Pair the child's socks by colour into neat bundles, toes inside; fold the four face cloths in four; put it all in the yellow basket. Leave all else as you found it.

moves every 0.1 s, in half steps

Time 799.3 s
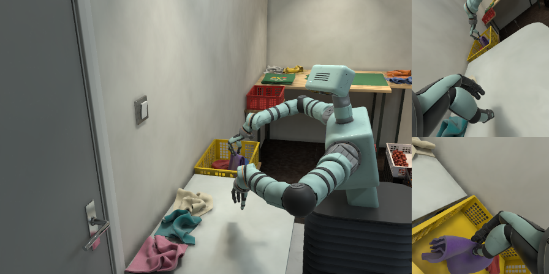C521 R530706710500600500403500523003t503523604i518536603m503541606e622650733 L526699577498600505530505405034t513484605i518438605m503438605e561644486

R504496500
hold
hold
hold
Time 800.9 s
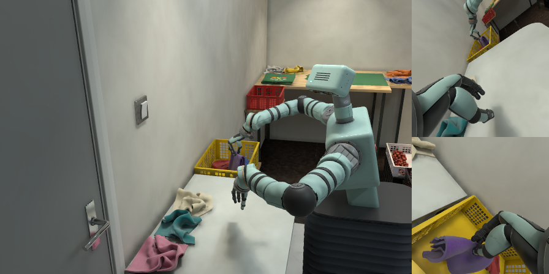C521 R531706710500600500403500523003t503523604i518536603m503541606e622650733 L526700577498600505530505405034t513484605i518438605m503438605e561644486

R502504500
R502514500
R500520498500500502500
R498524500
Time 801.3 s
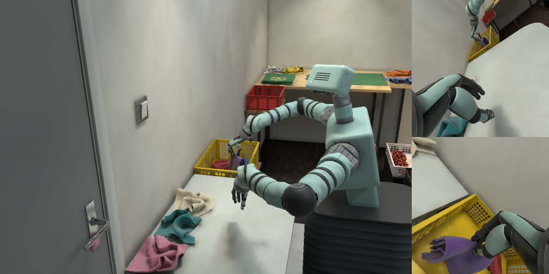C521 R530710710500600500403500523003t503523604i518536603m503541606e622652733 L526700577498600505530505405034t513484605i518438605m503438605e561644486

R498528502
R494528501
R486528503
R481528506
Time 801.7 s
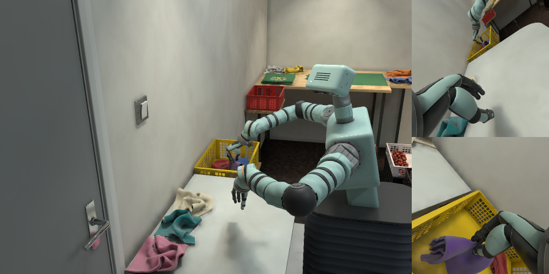C521 R528717711500600500403500523003t503523604i518536603m503541606e620657731 L526700577498600505530505405034t513484605i518438605m503438605e561644486

R479524506500500500500
R481524506
R481524506500500500500
R479524508500500498500
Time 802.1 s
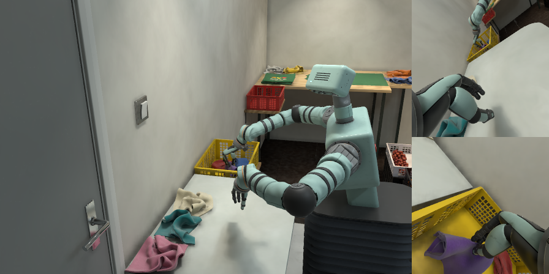C521 R523723712501600500403501523003t503523604i518536603m503541606e615661729 L526700577498600505530505405034t513484605i518438605m503438605e561644486

R479522506
R479522506
R477522507500500500500
R477522507
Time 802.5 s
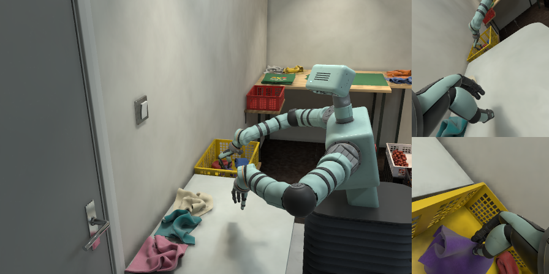C521 R517729714502600499403502522003t503523604i518536603m503541606e610665726 L526700577498600505530505405034t513484605i518438605m503438605e561644486

R477520508500500498500
R477520507
R477522507500502498500
R477522508
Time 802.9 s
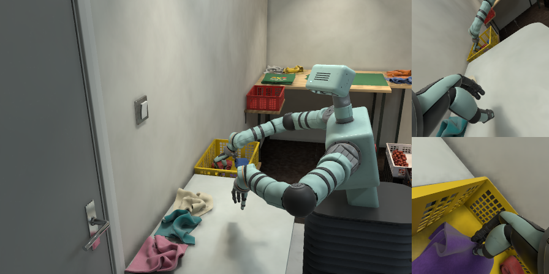C521 R511735716504600498403505523003t503523604i518536603m503541606e604669722 L526700577498600505530505405034t513484605i518438605m503438605e561644486

R477522507500500498500
R477520507
R477520508500500498500
R477520508502500496500
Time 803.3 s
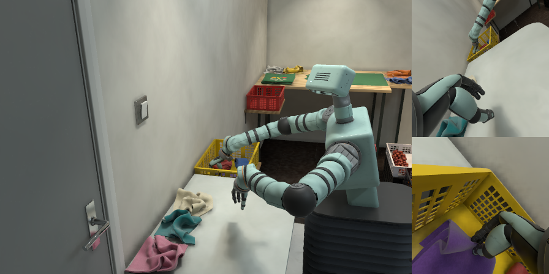C521 R506740718507600498403507522003t503523604i518536603m503541606e597672715 L526700577498600505530505405034t513484605i518438605m503438605e561644486

R475518509
R475518509500502498500
R475514507
R479510506
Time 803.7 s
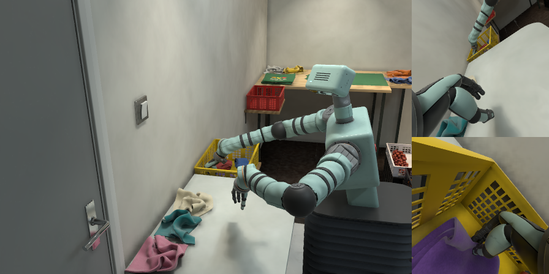C521 R500744719509600497403509523003t503523604i518536603m503541606e588674706 L526700577498600505530505405034t513484605i518438605m503438605e561644486

R483506506
R488506503
hold
hold
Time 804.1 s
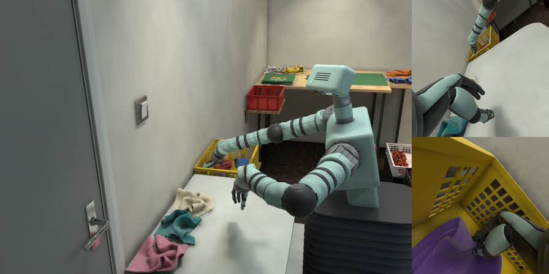C521 R497746720509600498403509523003t503523604i518536603m503541606e582674697 L526700577498600505530505405034t513484605i518438605m503438605e561644486

hold
R502498500
R500496500t510521495i499496498m501496497
R500496500t510510498i500509501m500506499
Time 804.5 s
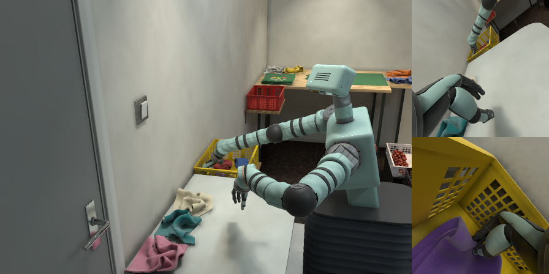C521 R496745720508600498403509523004t504523604i518537604m503542607e581674695 L526700577498600505530505405034t513484605i518438605m503438605e561644486

R500496500t509502500i501517502m501512499
Rt509501500i500518501
Rt508499500i499513500m501510499
Ri499505500m501509499
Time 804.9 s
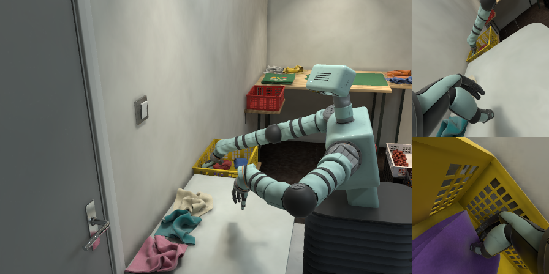C521 R496746721508600498403508523015t512525604i518556605m504549604e578673692 L527699577498600505530505405034t513484605i518438605m503438605e561644486

Rt505499500i500499500m500510500
Rm500511501
Rt503498501m500512502
Rm499513502
Rm499513503
R500492496m499514503
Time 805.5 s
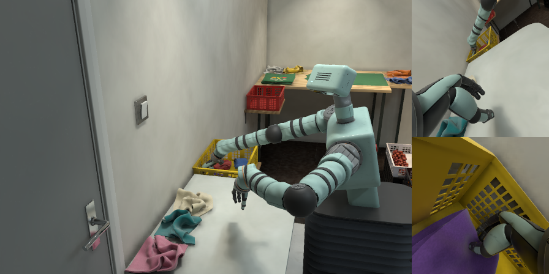C521 R496746721508600498403508523015t514525604i518554605m504550603e579673692 L527699577498600505530505405034t513484605i518438605m503438605e561644486

R500482498t502498501m499515503
R502472498t501498501m499515502
R506462497m499515502
R510454497
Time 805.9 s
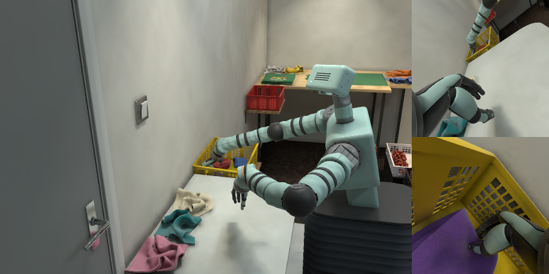C521 R496742720508600498403508523020t515524605i518554605m503558606e584673701 L526700577498600505530505405034t513484605i518438605m503438605e561644486

R518450496500498502500t499499500m500509501
R526448495t498500499m500506500e536474557
R534452496498500502500t498501499m500501500
R540456498498500502500m500493499
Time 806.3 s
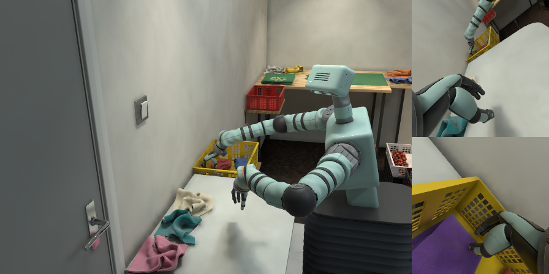C521 R501732720507600499403507523024t513523604i518554605m503566606e592668713 L526700577499600505530505405034t513484605i518438605m503438605e561644486

R544458497m500490499
R548460497500500502500m501491499
R548462495500500504500
R546464495m500498500
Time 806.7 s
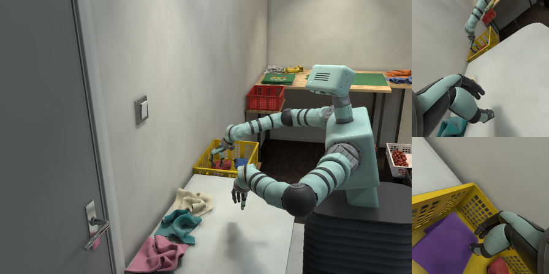C521 R510724719504600500403504523018t513524604i518554605m504555605e603663723 L526700577498600505530505405034t513484605i518438605m503438605e561644486

R548466497498500502500
R548468497500500504500
R546472497500500504500
R542476500
